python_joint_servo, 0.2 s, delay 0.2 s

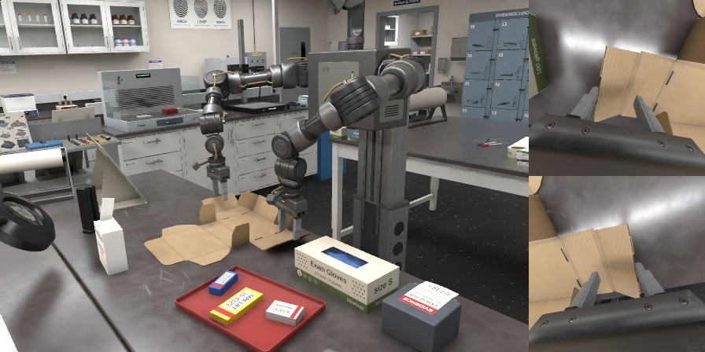R joints 87 34 -122 95 -53 -3 -31, 503 -262 56, -1 8 -100, 3 -100 -8, 63. L joints 86 24 -121 98 -54 -7 -16, 488 183 55, 0 -7 -100, 3 -100 7, 63. Torso joints 939. Base. Camera 1173 1160 582, -50 -82 -28, -84 53 -4
right.servo_j([1.514, 0.585, -2.124, 1.662, -0.926, -0.053, -0.540])
right.gripper.move(0.063)
left.servo_j([1.502, 0.422, -2.107, 1.709, -0.947, -0.115, -0.282])
left.gripper.move(0.063)
torso.move(0.939)
base.move(0.000, 0.000, 0.000)

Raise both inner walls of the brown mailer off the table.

right.servo_j([1.497, 0.629, -2.126, 1.643, -0.891, -0.038, -0.607])
right.gripper.move(0.060)
left.servo_j([1.494, 0.473, -2.128, 1.714, -0.896, -0.115, -0.338])
left.gripper.move(0.060)
torso.move(0.938)
